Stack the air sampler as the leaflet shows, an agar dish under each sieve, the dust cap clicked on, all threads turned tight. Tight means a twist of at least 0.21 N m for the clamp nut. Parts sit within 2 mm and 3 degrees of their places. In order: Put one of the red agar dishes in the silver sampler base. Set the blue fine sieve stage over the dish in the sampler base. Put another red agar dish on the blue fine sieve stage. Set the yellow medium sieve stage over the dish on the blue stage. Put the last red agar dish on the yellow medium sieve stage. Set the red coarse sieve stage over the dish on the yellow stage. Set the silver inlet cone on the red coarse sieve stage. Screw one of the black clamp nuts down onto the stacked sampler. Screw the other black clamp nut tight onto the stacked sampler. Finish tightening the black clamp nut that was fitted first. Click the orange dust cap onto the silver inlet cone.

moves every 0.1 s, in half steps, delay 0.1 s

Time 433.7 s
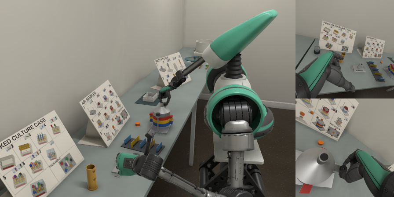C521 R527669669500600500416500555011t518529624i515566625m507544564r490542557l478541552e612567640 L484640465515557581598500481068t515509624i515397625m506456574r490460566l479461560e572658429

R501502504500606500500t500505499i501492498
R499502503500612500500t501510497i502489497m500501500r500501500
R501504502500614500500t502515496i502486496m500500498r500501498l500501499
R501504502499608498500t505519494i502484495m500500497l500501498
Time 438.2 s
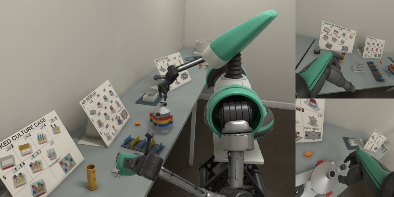C521 R523654658500600501457500590030t515516624i515578625m506544574r490540566l478539559e614575642 L484640466515557581598500481068t515509624i515397625m506456574r490460566l479461560e571658429

R493500478500464500500
R493500478500462500500
R493500478500462500500
R493500476500464500500
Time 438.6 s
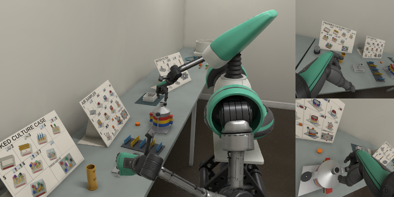C521 R521654653500600500434500575030t515516624i515578625m506544574r490540566l478539559e617571640 L484640466515557581598500481068t515509624i515397625m506456574r490460566l479461560e571658429

R493500476500464500500
R493500476500462500500
R492502477498462501500
R493502478498462501500
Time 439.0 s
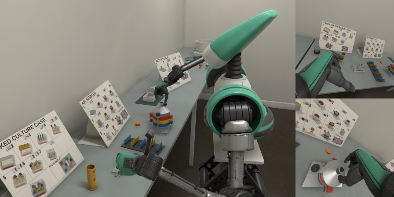C521 R520654648500600501416500554030t515516624i515578625m506544574r490540566l478539559e618569638 L484640466515557581598500481068t515509624i515397625m506456574r490460566l479461560e571658429

R494502477500462500500
R493502476500464500500
R493502476500464500500
R493504476499462498500
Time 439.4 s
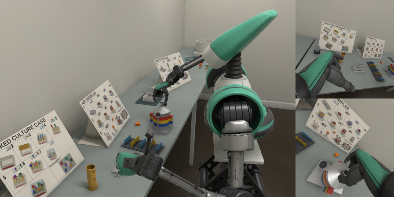C521 R518655642500600500403500526030t515516624i515578625m506544574r490540566l478539559e618567638 L484640466515557581598500481068t515509624i515397625m506456574r490460566l479461560e571658429

R492504477500462500500
R492504477500462500500
R494506477500462500500
R496506476500462500500
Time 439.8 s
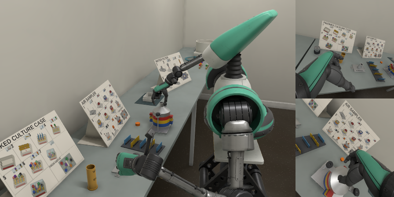C521 R517655638500600500400500501030t515516624i515578625m506544574r490540566l478539559e617568639 L484640466515557581598500481068t515509624i515397625m506456574r490460566l479461560e571658429

R495508475500462500500
R493510476500462500500
R494512477500464500500
R495514482500470500500
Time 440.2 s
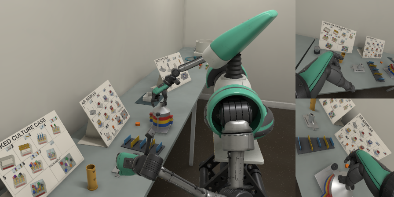C521 R516657632500600500404500474030t515516624i515578625m506544574r490540566l478539559e616575641 L484640466515557581598500481068t515509624i515397625m506456574r490460566l479461560e571658429

R495514486499476498500
R498512489499484498500
R498510494500492500500
R500506500
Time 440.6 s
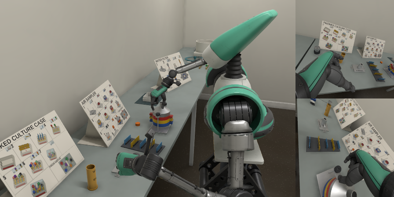C521 R515660629500600500410500456030t515516624i515578625m506544574r490540566l478539559e614581643 L484640466515557581598500481068t515509624i515397625m506456574r490460566l479461560e571658429

hold
R500500500
hold
hold
R502510496
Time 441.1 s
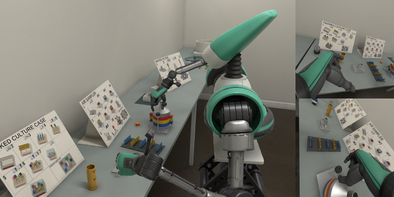C521 R514661629500600500410500456030t515516624i515578625m506544574r490540566l478539559e613581644 L484640466515557581598500481068t515509624i515397625m506456574r490460566l479461560e571658429

R503520493
R502528496
R500528500t500502500i500498500
R500524500t500507500i500495500
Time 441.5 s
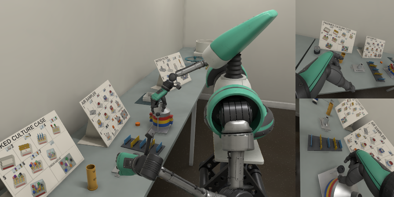C521 R515665628500600500410500456030t515516624i515578625m506544574r490540566l478539559e613582644 L484640465515557581598500481068t515509624i515397625m506456574r490460566l479461560e571658429

R500518500t500501500i500498500
R500510500
hold
hold
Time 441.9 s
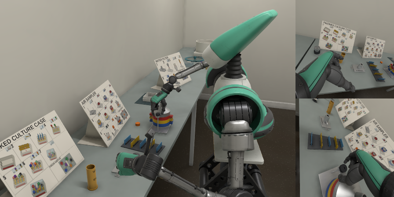C521 R515668628500600500410500456027t515518624i515576625m506544574r490540566l478539559e612584644 L484640466515557581598500481068t515509624i515397625m506456574r490460566l479461560e571658429

Rt500502500i500498500
Rt500508500i500492500
Rt500502500i500497500
Rt501511498i501490498m500500499r500500499l501500499
Rt500500501i500499500m500500501r500500501l501500500
Rt500502501i500498501m500500501r500500501
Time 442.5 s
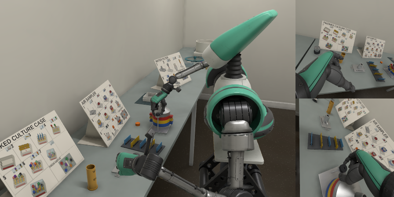C521 R515668628500600500410500456015t516526623i516567624m506544573r490540565l479539559e612584644 L484640466515557581598500481068t515509624i515397625m506456574r490460566l479461560e571658429

Rt499501501i499499501l500500501
Rt500504500i500496500
Rt501517495i502484495m500500498r500500498l500500499
Rt503530488i505471488m500500497r500500497l500500497
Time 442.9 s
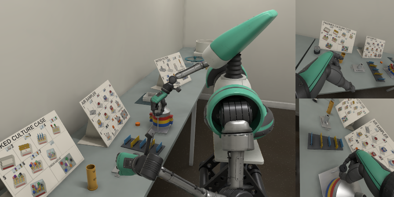C521 R515668628500600500410500456014t515527625i515567625m506544574r490540567l479539560e612584644 L484640466515557581598500481068t515509624i515397625m506456574r490460566l479461560e571658429

Rt502522492i503478492m500500497r500500497l501500497
Rt502521493i504480493m500500497r500500497l501500497
Rm500500497r500500497
Rt502519494i503481494m500500497r500500497l500500498
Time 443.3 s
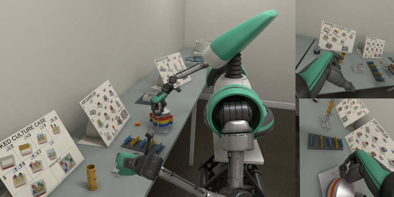C521 R515669628500600500410500456010t515530624i515565625m506544571r490540563l479539556e612584644 L484640466515557581598500481068t515509624i515397625m506456574r490460566l479461560e571658429

Rt502517495i502483495m500500497r500500497l500500498
Rt501516495i501484495m500500497l500501498
Rt501514496i501486496m500500497r500501497l500501498
Rt501511497i501489497m500500497l500501498
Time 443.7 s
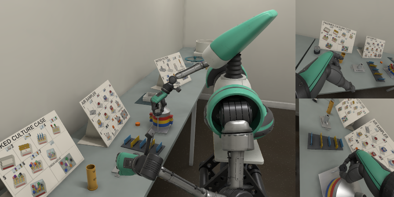C521 R515669628500600500410500456010t515529624i516565625m506544567r490540560l479540554e612584644 L484640466515557581598500481068t515509624i515397625m506456574r490460566l479461560e571658429

Rt501510498i501491498m500500497l500501498
R499498498500504500500t501508498i501492498m500501498r500501499
R500500500502524499500l500501499
R500500500502544499500t501507498i501494498r499501499
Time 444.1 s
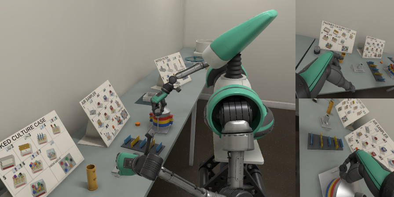C521 R515668628500600500410500457011t515529624i515565625m506544563r490541557l478541551e612584644 L484640466515557581598500481068t515509624i515397625m506456574r490460566l479461560e571658429

R502500499500552500500r499501499
R502500499500554500500t502509498i501491498r500502499
R503500501500558500500t503514496i502486496r500501500e506502498
R503502501500562500500t504520493i503479493
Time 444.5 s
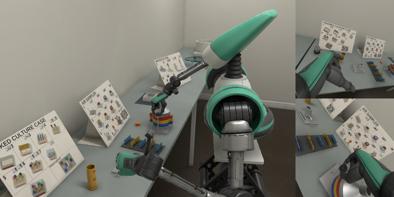C521 R515669628501600500401501490011t514529624i515566625m506545563r490542556l478542551e612579643 L484640465515557581598500481068t515509624i515397625m506456574r490460566l479461560e571658429

R503502501501564502500t504519494i503480493
R501500502501552502500t504517495
R501500502500528500500t503516495i503481494
Rt503516495i503483495r500501499
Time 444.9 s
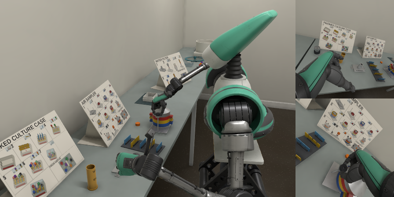C521 R515668628500600500405500531010t515530624i515566625m506545563r490543556l478542551e612583644 L484640465515557581598500481068t515509624i515397625m506456574r490460566l479461560e571658428

Rt503515496i503484495
Rt502514496
R502502499500522500500
R501502497502564499500
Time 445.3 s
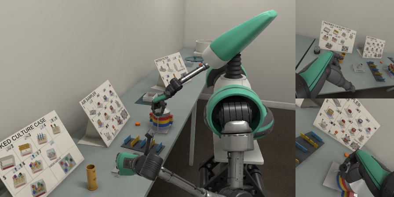C521 R515668628500600500406500535010t515530624i516566625m506545563r490543556l478542551e612583644 L484640466515557581598500481068t515509624i515397625m506456574r490460566l479461560e571658428

R499504496502598499500
R499504496500610500500
R501502494500592500500
R501502494502548499500t504515496i502483495
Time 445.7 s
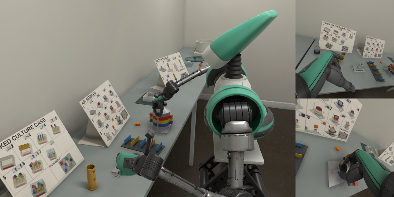C521 R514668628499600500443500582010t514530624i516566625m506545563r490543556l478542551e603597647 L484640466515557581598500481068t515509624i515397625m506456574r490460566l479461560e571658429

R502504496501514497500
R502502496
hold
Rt502508498i501490497
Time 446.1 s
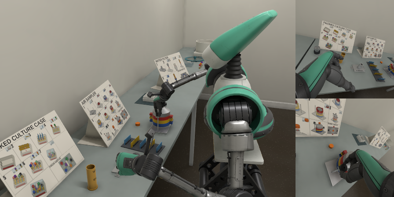C521 R514668628500600500462500593010t515531624i516567625m506545563r490543556l478542551e598603646 L484640466515557581598500481068t515509624i515397625m506456574r490460566l479461560e571658429

Rt500501500i500499500
R501502497500478500500t500499500i500501500
R500500500498434501500t500498500i500501500
R499498503497400499500t500497500i500501500
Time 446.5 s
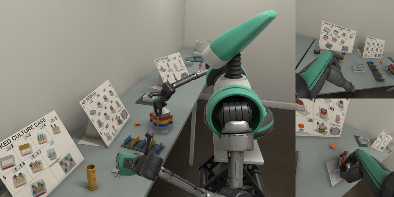C521 R514668627500600500451500587012t515530624i516569626m506545563r490543556l478542551e599602646 L484640466515557581598500481068t515509624i515397625m506456574r490460566l479461560e571658428

R502494503499388498500t500497500i501502500
R503494501498394501500t500492500i500505500m500499504r500499502l500499501
R498494501499414503500m500498507r500498506l501498505e524438486
R496496501499432503500i499502500m500498507r500499504l500499504e498444489
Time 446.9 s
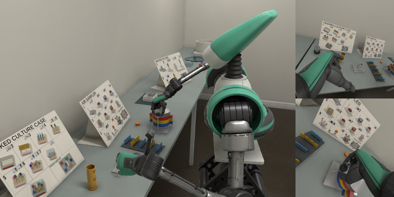C521 R515668627501600500404501529020t515523624i516572625m506544565r490543557l478541552e611584644 L484640465515557581598500481068t515509624i515397625m506456574r490460566l479461560e571658428

R497496499498440501500m500500506r500498506l501498504e478436488
R494496499498454501500m500501504l501498503e469444490
R494496499499476503500m500501503l501499503
Rr500500502
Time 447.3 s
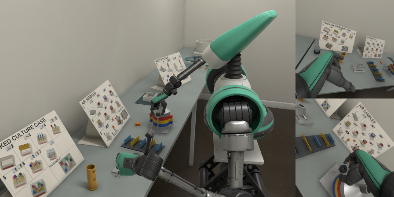C521 R515668628500600500400500492023t515520624i515573625m506543573r490540564l479538557e608572642 L484640466515557581598500481068t515509624i515397625m506456574r490460566l479461560e571658429

Rr500500502l500500501
Rl500500501
hold
Rl500501501
Rt500504500i500495500
R504500499
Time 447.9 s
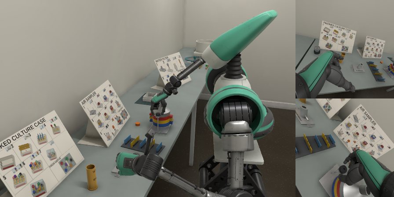C521 R515668628500600500400500491023t515520624i515573625m506544574r490540566l479539559e607571642 L484640466515557581598500481068t515509624i515397625m506456574r490460566l479461560e571658428

Ri500495500
Rt500503501i500495500
R502500499500502500500t500503501
Rt500504500i500499500
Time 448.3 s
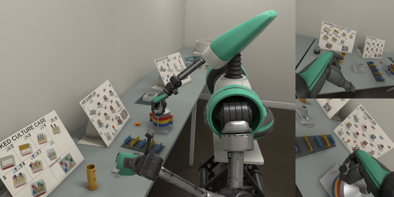C521 R515668627500600500400500491016t515524624i515568626m506544574r490540566l479539560e607570642 L484640466515557581598500481068t515509624i515397625m506456574r490460566l479461560e571658428

R503500501499514498500t500503499i500495499
R504502502499536498500t501510497i502487496m500500498r500500498l500500498
R501502502500552500500t501511497i502485496m500500497r500500497l501500497
R501502502502558499500t501514496i502481494m500500497r500500497
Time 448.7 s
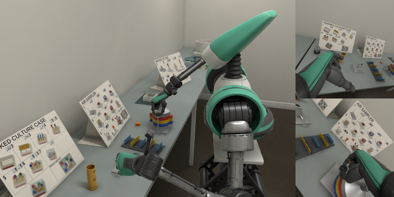C521 R515668627500600499400500508010t515530624i516566625m506544573r490540565l478539558e610575643 L484640465515557581598500481068t515509624i515397625m506456574r490460566l479461560e571658428

R502502503502574499500t503521493i503475491m500500497r500500497l501501497
R502504503502596499500t504518494i503478492m500500497r500500497
R501504504502612499500t504519494i504477492m500500497r500500497l500500498
R501504504502616499500t503520493m500500497r500500497l500500498
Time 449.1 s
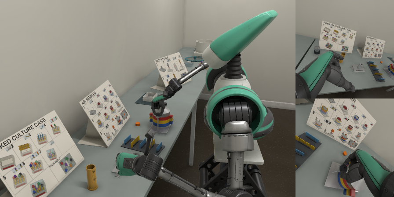C521 R514668627500600499416500554009t515530623i515565625m507544569r490540561l479540555e608584645 L484640465515557581598500481068t515509624i515397625m506456574r490460566l479461560e571658428

R502504503502586499500t503518494i504479493m500500497l500500498
R504504502502542499500t503517495i503482494m500500497r500501497l500501498
Rt503515496i501484495m500500497l500501498
Rt504514496i500485495m500501498
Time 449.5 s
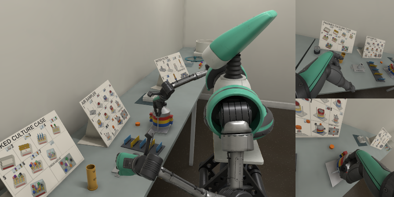C521 R513667628499600500462500592010t514529624i517564625m507544565r490540558l479540553e599604646 L484640466516557581598500481068t515509624i515397625m506456574r490460566l479461560e571658428

Rt504513496i501486495m500501498r499501499l500501499
Rt502512496i501487496
Rt501506499i501494499m500499500
R504502499501498497500t499500500i500501500m500499501r501499500l500499500
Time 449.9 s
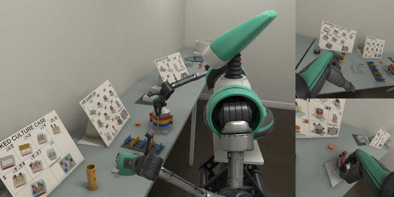C521 R513667629499600500462499593011t515528624i516564625m507545563r490541556l478542551e599605646 L484640465515557581598500481068t515509624i515397625m506456574r490460566l479461560e571658428

R504502499499470498500t499499500
R506502501499428498500t500499500i500501500
R506500501499400498500t500498500i500501500
R504498499499388498500t499498500i500503500e552382484
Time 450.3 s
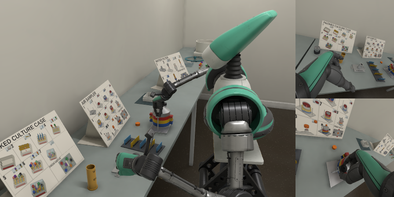C521 R514668629500600500441500581014t515526624i516566625m507544564r491540557l478541551e603596646 L484640466516557581598500481068t515509624i515397625m506456574r490460566l479461560e571658428

R503496498497398499500t500494500i500507500m500500504r500499502l501499503
R502496499498416501500i500507499m500500506r499500505
R500498500498428501500i500504500m500499507r499500505l501499506
R497496499498436501500i500501500m500500506r500500503e477442487
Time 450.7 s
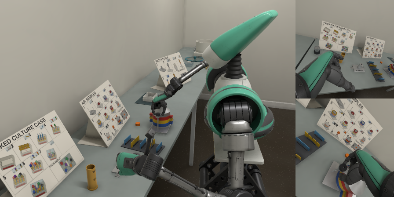C521 R516668628501600500401501516023t515521624i515574625m507544568r490540560l479540554e610575643 L484640465515557581598500481068t515509624i515397625m506456574r490460566l479461560e571658429

R496494501499448503500i500499500r500501504l500499504
R494496502499460503500m500500502l500500502e482480495
R498498504500466500500r500500502l500500502
R501500502500464500500m500500501r500500502
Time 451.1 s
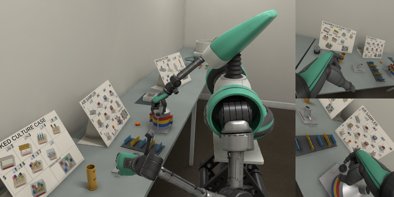C521 R515668628500600500401500484024t515520624i515574625m507543573r490541564l479539559e606568641 L484640465515557581598500481068t515509624i515397625m506456574r490460566l479461560e571658429

R503498501498464501500
R502500499497466499500e515554512
R501500497499478498500
R501500497500490500500
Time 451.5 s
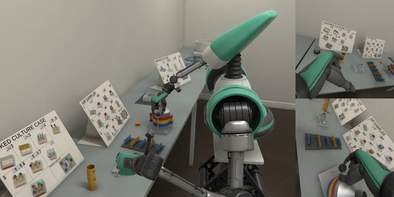C521 R516668629500600500409500459024t515520624i515574625m507543574r490541566l479539560e610579644 L484640466515557581598500481068t515509624i515397625m506456574r490460566l479461560e571658428

hold
hold
R500498500
hold
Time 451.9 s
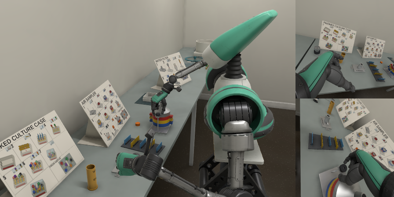C521 R515668628500600500410500455024t515520624i515574625m507543574r490541566l479539560e610580644 L484640465515557581598500481068t515509624i515397625m506456574r490460566l479461560e571658429

Rt500502500i500499500
R499500498t500504500i500493500
R498500494i500491500
Rt500503500i500496500
R501500497500502500500t500503500i500497500
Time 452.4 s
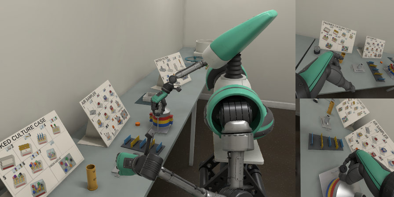C521 R515668627500600500410500456017t515524624i515567625m507543574r490541566l479539560e610580644 L484640466515557581598500481068t515509624i515397625m506456574r490460566l479461560e571658429

Ri500501500
R501500502500504500500t500503500
R499500503500518500500t500503500
R498500501502534499500i500495499
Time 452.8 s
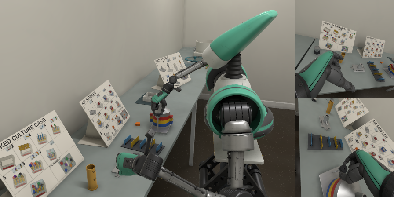C521 R515668628500600500409500459014t515527624i516568625m507544574r490541566l479539560e610580644 L484640466515557581598500481068t515509624i515397625m506456574r490460566l479461560e571658429

R499498498503540501500t501515496i502482495m500500498r500500498l500500498
R498498497501542502500t503530488i505469487m500500497r500500497
R499500496498544501500t505537482i507463481m500500497l501500497e498488497
R502500499498550501500t506535484i506466483m500500497r500500497
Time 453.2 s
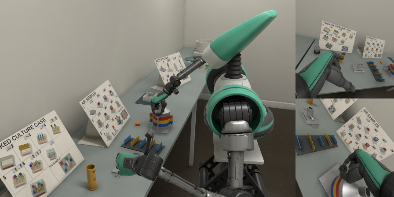C521 R515668627501600500400501491009t512530623i515564624m507544571r490541563l479539558e608572642 L484640465515557581598500481068t515509624i515397625m506456574r490460566l479461560e571658429

R500500500500558500500t507533486i506467485m500500497r500500497l501501497
R500500500500564500500t508529488i505471487m500500497
R498502501500572500500t508523492i503476491m500500497r500500497l500500498
R498502501500590500500t507517495i502481494m500500497l500500498
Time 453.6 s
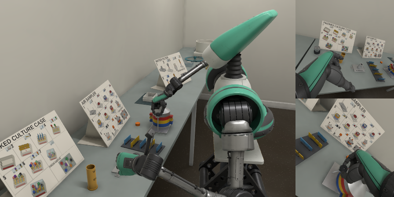C521 R514668627500600500406500535009t513530624i515564625m507544567r491541560l479540555e610580644 L484640465515557581598500481068t515509624i515397625m506456574r490460566l479461560e571658429

R499502503502604499500t506513496i502486496m500500497r500501497l500500498
R499504503502612499500t505510497i502489497m500500497l500501498
R500504500502596499500t504508498i501491498m500501498r499501498l500501498
R500504500501554497500t503510498i501490498
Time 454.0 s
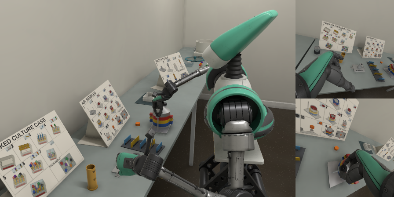C521 R514668628499600500449500586010t515529624i516565625m507544564r491541557l479540552e603596646 L484640465515557581598500481068t515509624i515397625m506456574r490460566l479461560e571658429

R502504499501518497500t504516495i502484495r499501499l500501499
Rt505520494i503482494
Rm500501499r500501499
Rt502511497i501489497
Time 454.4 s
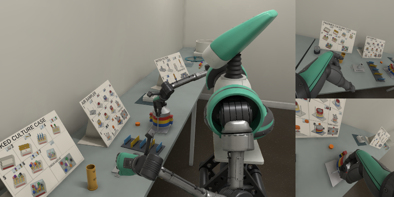C521 R513667628499600500462499593010t515529624i516564625m507545563r490542556l478542551e598605646 L484640465515557581598500481068t515509624i515397625m506456574r490460566l479461560e571658429

Rt500501500i500498500m500499500r500499500
R502502499499482498500t500499500i500501500m500499501
R503502501499440498500t500498500i500501500
R506500501499406498500t500498500i500501500
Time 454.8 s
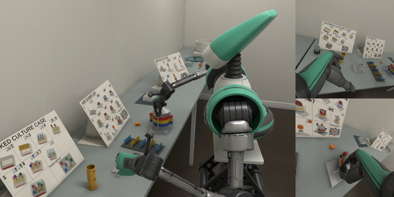C521 R513668628499600500453500588013t515527624i515566625m507544563r490541556l478542551e599603646 L484640465515557581598500481068t515509624i515397625m506456574r490460566l479461560e571658429

R506498501499392498500t500498500i500502500
R503496498497396499500t500494500i500507500m500499503r500499502l500499501
R502496499498412501500i500507499m500500506r500499506l500499503
R500496500498428501500i500505500m499500506r500500505l500499503
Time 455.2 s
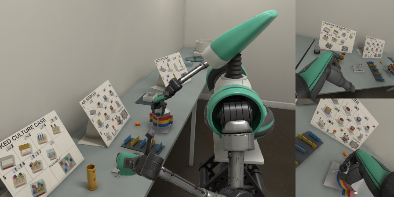C521 R515668628501600500404501526021t515522624i515573625m507544567r490540559l478541552e610577644 L484640465515557581598500481068t515509624i515397625m506456574r490460566l479461560e571658429

R497498499498434501500i500501500m499500506r500500503l501499505
R496496501498444501500m500500505r500500502l500500503
R497496502500456500500r500500502l500500503
R498498504500462500500m500500502r500500502
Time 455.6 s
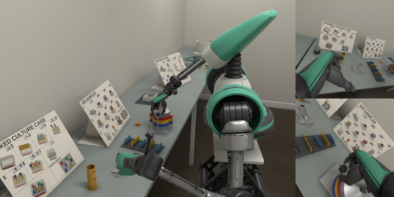C521 R515668628501600500401501489024t515520624i515574625m506544573r490540562l478540557e607570642 L484640466515557581598500481068t515509624i515397625m506456574r490460566l479461560e571658429

R502500503498464501500r500500502
R503500501498462501500r500500502l501500501e528558513
R502500499498462501500r500500502
R501500497500476500500
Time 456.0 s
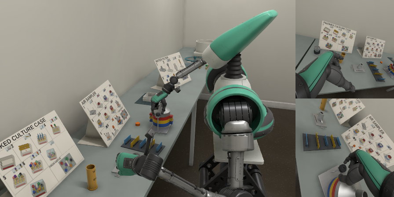C521 R515668628500600500407500463024t515520624i515574625m506544574r490540565l478540558e609576643 L484640466515557581598500481068t515509624i515397625m506456574r490460566l479461560e571658429

R501498497500490500500l500499501
hold
R500500500
hold
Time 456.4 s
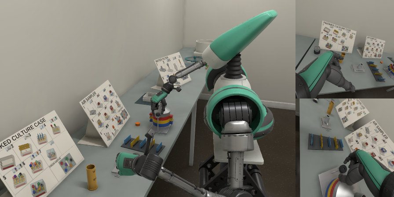C521 R515668628500600500410500456024t515520624i515574625m506544574r490540566l478539559e610580644 L484640465515557581598500481068t515509624i515397625m506456574r490460566l479461560e571658428

hold
R502500499t500501500i500498500
R503500498t500504500i500495500
hold
